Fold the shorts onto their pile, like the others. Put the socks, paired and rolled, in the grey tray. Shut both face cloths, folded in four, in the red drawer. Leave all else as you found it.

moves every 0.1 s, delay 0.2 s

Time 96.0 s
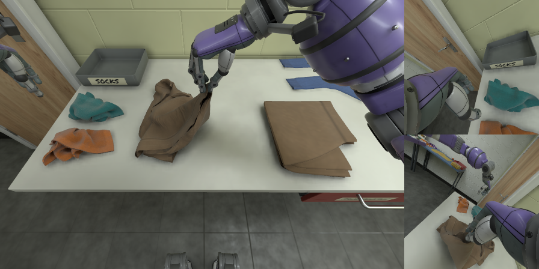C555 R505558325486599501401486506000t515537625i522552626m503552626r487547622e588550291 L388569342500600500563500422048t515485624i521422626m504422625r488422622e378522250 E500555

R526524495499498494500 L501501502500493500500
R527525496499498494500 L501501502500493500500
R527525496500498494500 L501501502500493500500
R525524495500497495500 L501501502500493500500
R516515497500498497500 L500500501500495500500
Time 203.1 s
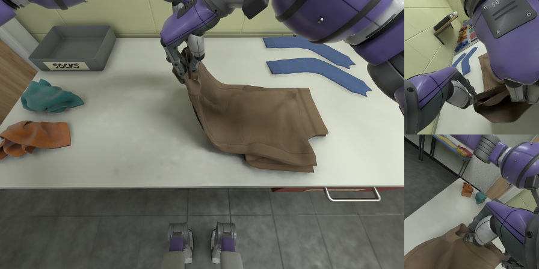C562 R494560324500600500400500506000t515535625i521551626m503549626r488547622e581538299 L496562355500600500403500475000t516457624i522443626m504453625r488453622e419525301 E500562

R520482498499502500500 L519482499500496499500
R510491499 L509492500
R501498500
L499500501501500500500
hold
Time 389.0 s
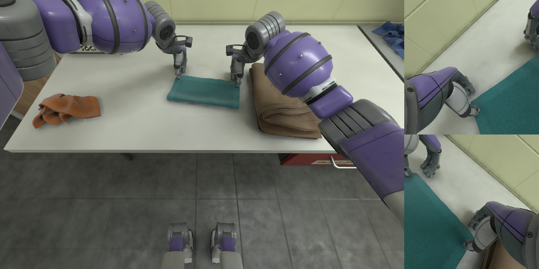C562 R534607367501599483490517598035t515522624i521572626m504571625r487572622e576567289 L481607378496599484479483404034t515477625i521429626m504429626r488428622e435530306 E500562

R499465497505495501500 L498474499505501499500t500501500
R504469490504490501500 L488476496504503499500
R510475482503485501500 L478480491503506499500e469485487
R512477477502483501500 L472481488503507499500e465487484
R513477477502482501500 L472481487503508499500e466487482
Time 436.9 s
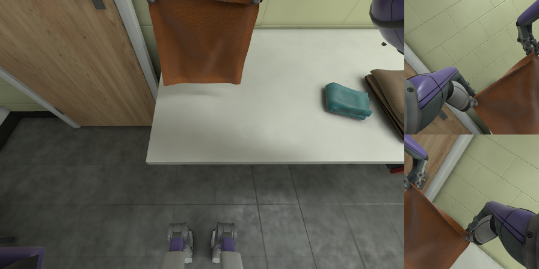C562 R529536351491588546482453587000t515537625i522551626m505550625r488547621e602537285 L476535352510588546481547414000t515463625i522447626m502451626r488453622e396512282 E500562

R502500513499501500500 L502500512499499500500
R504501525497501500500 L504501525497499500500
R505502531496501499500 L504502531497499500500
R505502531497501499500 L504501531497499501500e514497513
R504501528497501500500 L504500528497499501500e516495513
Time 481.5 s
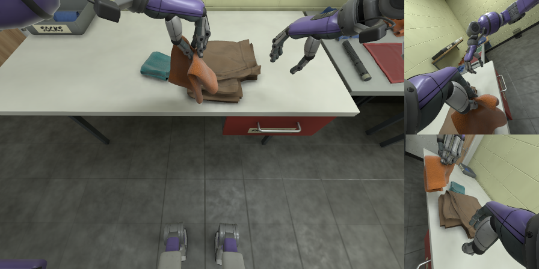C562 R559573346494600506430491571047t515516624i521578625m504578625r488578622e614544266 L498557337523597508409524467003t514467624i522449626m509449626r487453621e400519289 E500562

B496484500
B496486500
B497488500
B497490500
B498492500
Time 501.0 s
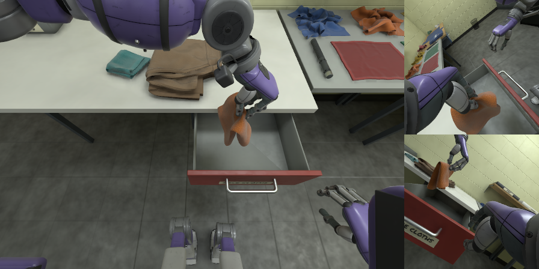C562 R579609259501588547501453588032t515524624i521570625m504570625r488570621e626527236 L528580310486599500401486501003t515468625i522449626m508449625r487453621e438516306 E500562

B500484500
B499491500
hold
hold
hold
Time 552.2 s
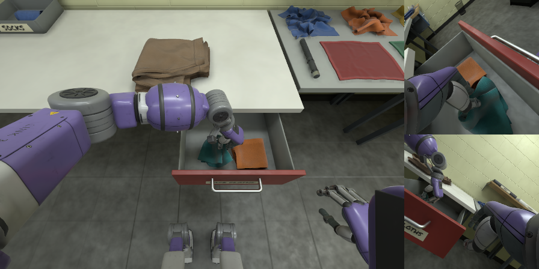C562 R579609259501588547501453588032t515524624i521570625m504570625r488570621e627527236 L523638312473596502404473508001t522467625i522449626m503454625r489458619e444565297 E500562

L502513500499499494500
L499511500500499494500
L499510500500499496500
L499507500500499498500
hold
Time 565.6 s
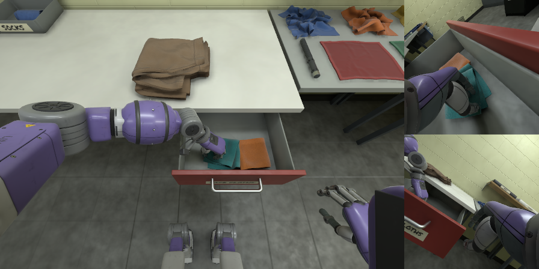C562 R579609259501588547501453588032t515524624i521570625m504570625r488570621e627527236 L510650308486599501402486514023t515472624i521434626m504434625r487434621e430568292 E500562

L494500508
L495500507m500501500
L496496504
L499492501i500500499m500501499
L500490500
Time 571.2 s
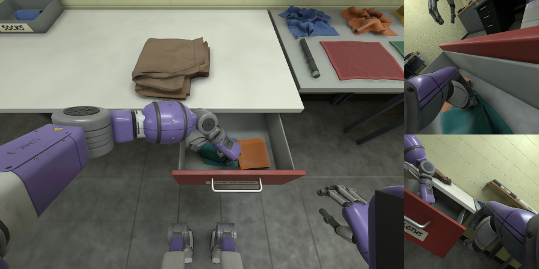C562 R579609259501588547501453588032t515524624i521570625m504570625r488570621e627527236 L525649302502600499410502543000t515461625i522448626m502452624r487453621e441572292 E500562

hold
L501500499
hold
L501500500
hold
hold
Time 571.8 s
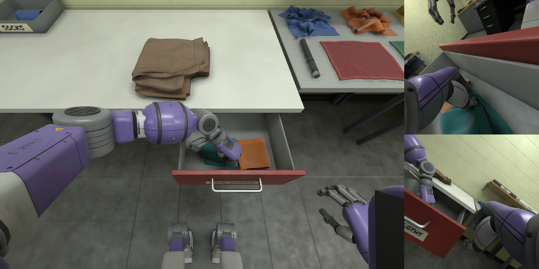C562 R579609259501588547501453588032t515524624i521570625m504570625r488570621e627527236 L525649302502600499410502543000t515461625i522448626m503452624r487453621e441572292 E500562

L500497500
L501493500500499501500
L501491500500498501500
L501492499
L501492500501499500500
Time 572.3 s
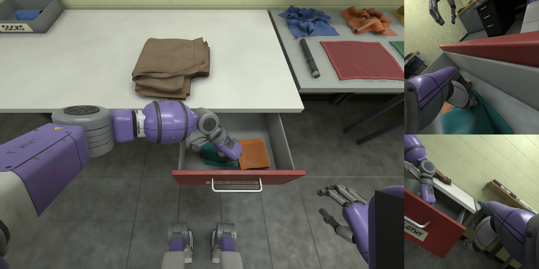C562 R579609259501588547501453588032t515524624i521570625m504570625r488570621e627527236 L526648302501600499410501543000t515461625i522448626m503452624r487453621e441571292 E500562

L502492500501498501500
L501495500
hold
hold
hold
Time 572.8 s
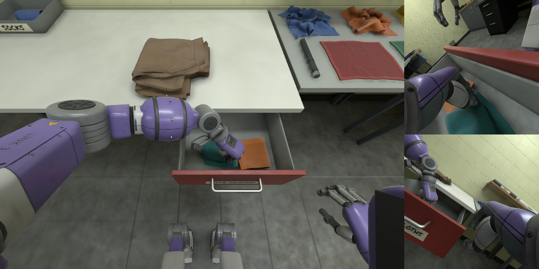C562 R579609259501588547501453588032t515524624i521570625m504570625r488570621e627527236 L526644302500600500408500540000t515461625i522448626m503452624r487453621e440569294 E500562

L502495498500498500500
L504491497499496500500
L505489497500496500500
L505490497500495499500
L505495497500494500500
L506500497500493500500e502498501
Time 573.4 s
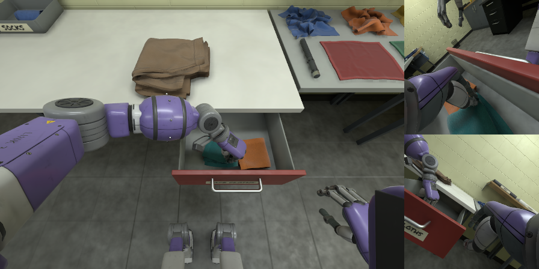C562 R579609259501588547501453588032t515524624i521570625m504570625r488570621e627527236 L528641301500600500407500536000t515461625i522448626m503452624r487453621e439568294 E500562

L507502497500493500500
L507502497500493500500
L507503497500492500500
L507503497500492500500
L507502497500492500500
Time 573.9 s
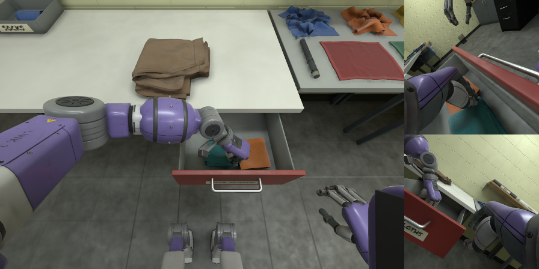C562 R579609259501588547501453588032t515524624i521570625m504570625r488570621e627527236 L531640299500600500403500524000t515461625i522448626m503452624r487453621e440568294 E500562

L507501498500493500500
L505501498
hold
hold
hold
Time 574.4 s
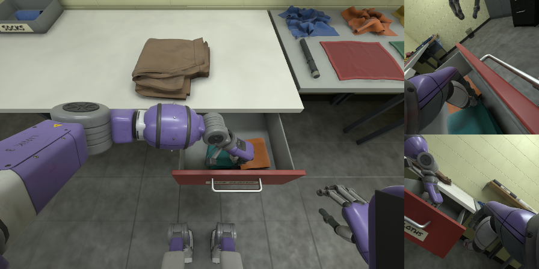C562 R579609259501588547501453588032t515524624i521570625m504570625r488570621e627527236 L534641298500600500401500512000t515461625i522448626m502452624r487453621e441570293 E500562

L498503502500501499500
L496506502500503499500
L496507502500504500500
L497507502500504500500
L497507502500504500500
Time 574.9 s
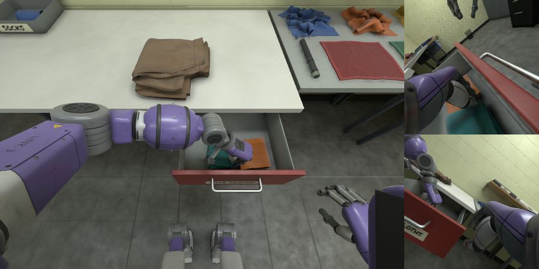C562 R579609259501588547501453588032t515524624i521570625m504570625r488570621e627527236 L533643298501600500401501515000t515461625i522448626m503452624r487453621e441570293 E500562

L497507502500503500500
L498504502500502500500
hold
hold
Lt506457476
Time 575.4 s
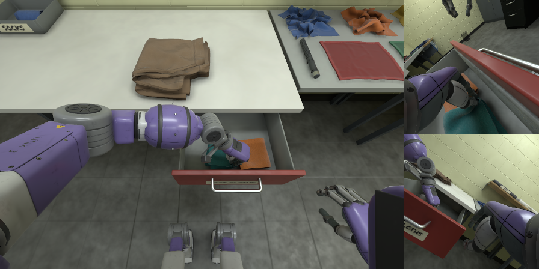C562 R579609259501588547501453588032t515524624i521570625m504570625r488570621e627527236 L532646299501600499402501520000t515461625i522448626m503452624r487453621e442571293 E500562

Lt504469485i498518492m502503497r500495501
Lt501493495i499498499m501491500r499485501
Lt500512499i500492498m501482501r500483501
Lt500516500i502485500m501482502r501489500
Lt499519501i501486498m501486501r501491499
Lt500508500i500492500m500495500
Lt500501500m500499500r500496500
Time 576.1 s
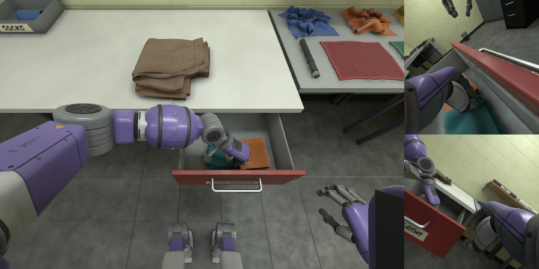C562 R579609259501588547501453588032t515524624i521570625m504570625r488570621e627527236 L532646299500600499402501520014t515467624i521440625m504436625r487437622e442571293 E500562

Lm500501500
Li500501500m500501500
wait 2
L500499500
L500498500
L500497500
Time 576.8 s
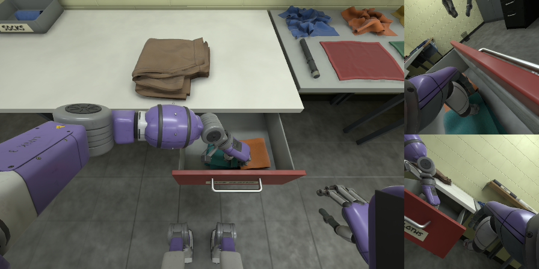C562 R579609259501588547501453588032t515524624i521570625m504570625r488570621e627527236 L532646299500600499402501520027t515474624i521432625m504432625r488432622e442571293 E500562

L500497500
L501496500
L501488500e499492506
L501480501500499500500
L501477501
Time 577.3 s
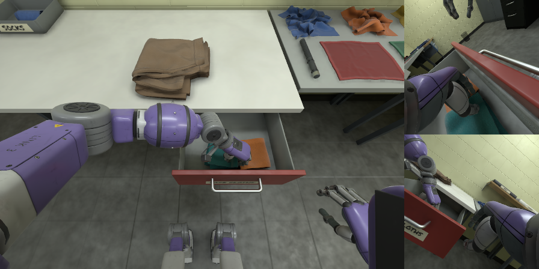C562 R579609259501588547501453588032t515524624i521570625m504570625r488570621e627527236 L532644299500600499402501520027t515474624i521432625m504432625r488432622e441570293 E500562

L500476501500498500500
L494472505500496499500
L487469509500493498500
L484467510500492497500
L483467509500492497500
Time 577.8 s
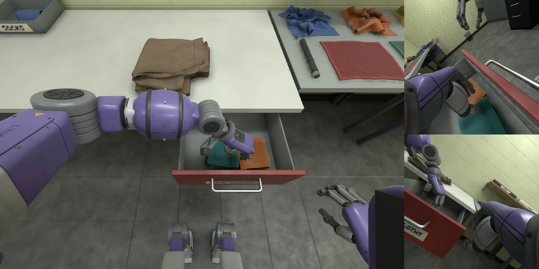C562 R579609259501588547501453588032t515524624i521570625m504570625r488570621e627527236 L531630301501600500401501515027t515474624i521432625m504432625r488432622e437564296 E500562

L483466509499492498500e477482501
L484467510499492498500e478482500
L484466511500491497500e477483498
L483467509500491497500
L483466510500492497500
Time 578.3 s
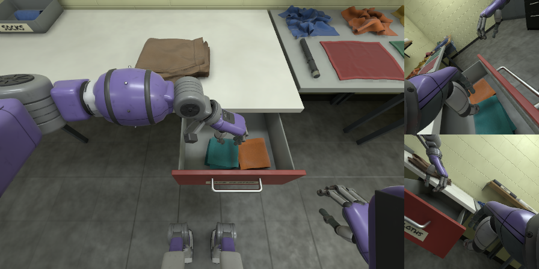C562 R579609259501588547501453588032t515524624i521570625m504570625r488570621e627527236 L522612306506600500400506499027t515474624i521432625m504432625r488432622e424555296 E500562

L485469509499493498500
L491481506499495499500
L497494502
hold
hold
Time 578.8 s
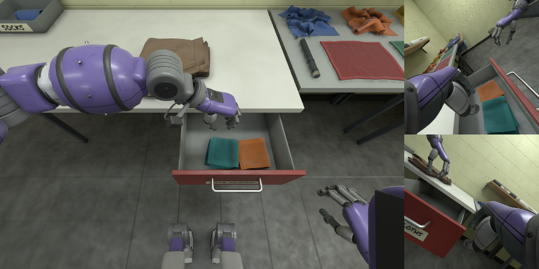C562 R579609259501588547501453588032t515524624i521570625m504570625r488570621e627526237 L515597310510599501401510487027t515474624i521432625m504432625r488432622e414548294 E500562

R496507503504500500500t500504500i500496500m500496500r500496500 L481497502501495499500t500506500i500494500m500494500r500494500
R491515506507500500500 L462493504501490499500t500508500i500492500m500492500r500492500
R489518506508500500500i500496500r500496500 L454491503501488499500
R489518506508500500500t499503500i500496500m500496500r500496500 L455491503501488499500
R490518507508500500500i500496500r500496500 L456492505500488498500e465486467
R490518507509500500500t500503500i500496500m500496500r500496500 L455492505500488498500e467484465
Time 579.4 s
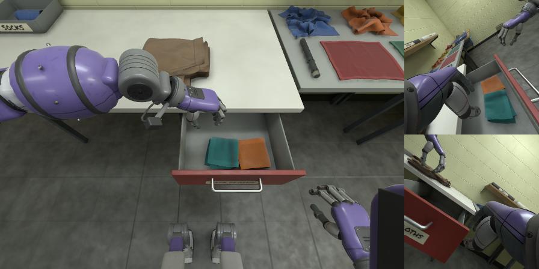C562 R576614262501584554501446584024t516527624i521566625m504567625r488567621e627534224 L502595312511599504404512475041t515481624i521425625m504425625r488425622e402546286 E500562

R489518507509499500500i500496500m500496500r500496500 L455491504501488499500e471484464
R489518507508499500500t500503500i500496500m500496500r500496500 L456491504501488499500
R490518507508500500500i500496500m500496500r500496500 L455491505500488499500
R490518507508500500500t500503500i500496500m500496500r500496500 L454492505500488499500
R489518507508500500500t500503500i500496500m500496500r500496500 L455492504501488499500
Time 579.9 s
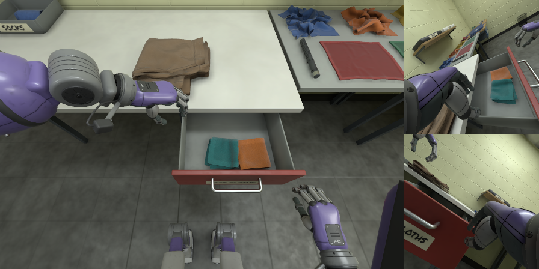C562 R570624266501574567500433574015t515531624i521560625m504561625r488560621e619550206 L479590314513599508412515455043t515482624i521424625m504424625r488424622e385539267 E500562

R490518507508500501500t500503500i500495500m500496500r500496500 L455491504501488499500
R492516508506500500500t500503500i500495500m500496500r500496500 L454491504501488499500
R495512508504500500500t500503500i500495500m500496500r500496500 L456492504500488499500
R496511509503500500500t500503501m500496501r500497500 L456492505500488499500
R497511509503500500500t500503501 L455491505501488499500
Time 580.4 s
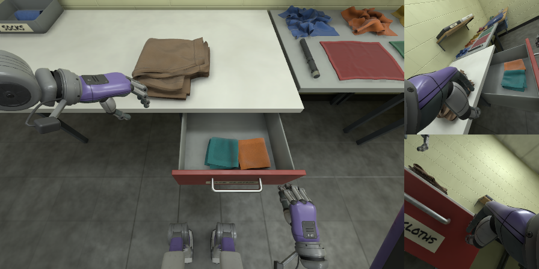C562 R565633271501563577501423563004t515535624i521554625m504555625r488554621e609565199 L454585317513598512425518436043t515482624i521424625m504424625r488424622e376530246 E500562

R497511510504500500500t500504500m500498500 L454491505501488499500
R497511509504500500500t500506500 L458492504501489499500
R498507505t501511496i499494498m500497498 L474495503501493499500
Rt502523490i498486494m500493496 L490498501500497500500
R500500500t503525487i498484492m500493496 L500500500
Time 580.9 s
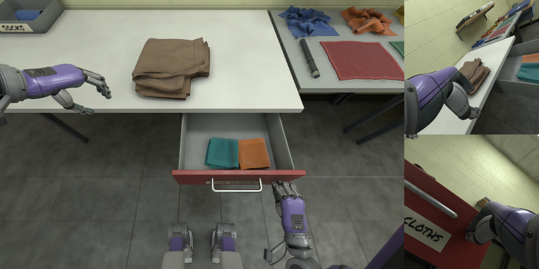C562 R563638276501557582500418557000t515539625i521551626m504551625r488551621e603573200 L430581320513598516441521422043t515482624i521424625m504424625r488424622e374523230 E500562

Rt502517493i499488495m500496498
Rt502506498i500494498m501499500
R500500503t501499500i500498500m500501501
R500500507
R500500509
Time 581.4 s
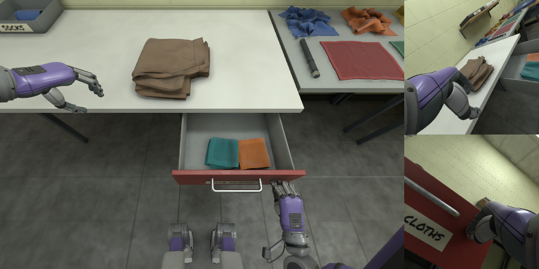C562 R563639276501557582501418557000t514544623i521551626m504549624r488551621e603574200 L428580320512598517443521420043t515482624i521424625m504424625r488424622e374523229 E500562

R500500512t500502499
R501500519i500501500m500501500
R501501527t501504498
R501502532i501504501
R501502533m500504502
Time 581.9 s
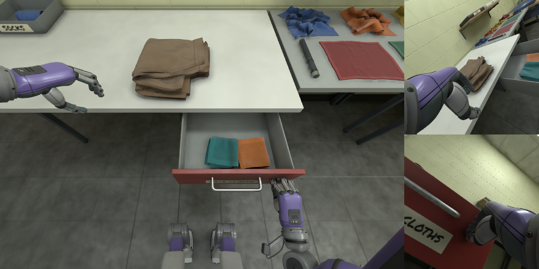C562 R563639280501557582500418557000t514538624i521546624m504545623r488551621e603574202 L428580320512598517443521420043t515482624i521424625m504424625r488424622e374523230 E500562

R501501532
R501501532
R501501533t500504498
R501501531t500504499i501504502
R501501531
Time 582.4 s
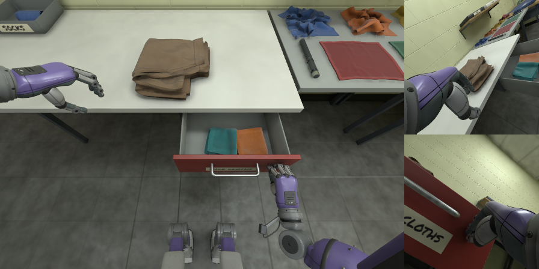C562 R563639292501557582501418557000t514538624i521546624m504545622r488551621e602578207 L428580320512598517443521420043t515482624i521424625m504424625r488424622e374523230 E500562

R501501532t500504499
R501501532i501505501
R501501532i501506501
R501501532
R501501531i501505502
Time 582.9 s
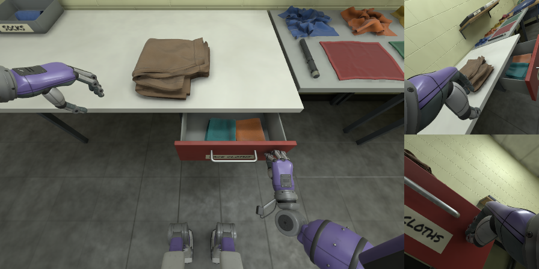C562 R563639305501557582501418557000t514537624i521546624m504545622r488551621e601581212 L428580320512598517443521420043t515482624i521424625m504424625r488424622e374523230 E500562

R501501531t500503499
R501501532
R501501532
R501501531
R501501531
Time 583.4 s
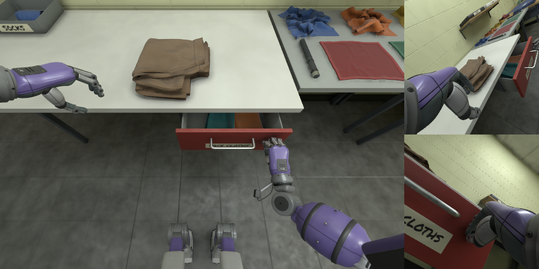C562 R563639317501557582500418557000t514537624i522546624m504545622r488551621e599585219 L428580320512598517443521420043t515482624i521424625m504424625r488424622e374523230 E500562

R501501531
R501501526
R501501520
R501500517
R501500517
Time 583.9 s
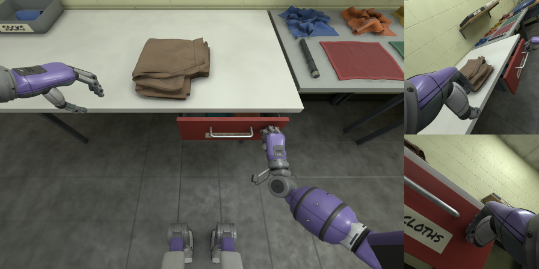C562 R563639329501557582500418557000t514537623i522546624m504545622r488551621e596588226 L428580320512598517443521420043t515482624i521424625m504424625r488424622e374523230 E500562

R501501518
R501501517
R501501513i501506502m499505503
hold
hold
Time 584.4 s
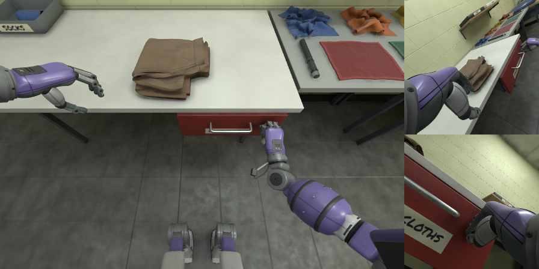C562 R563639334501557582500418557000t514537624i522546624m504545622r488551621e595589229 L428580320512598517443521420043t515482624i521424625m504424625r488424622e374523230 E500562

R501500510
R501500513
R501501515
R501501514
R501500511
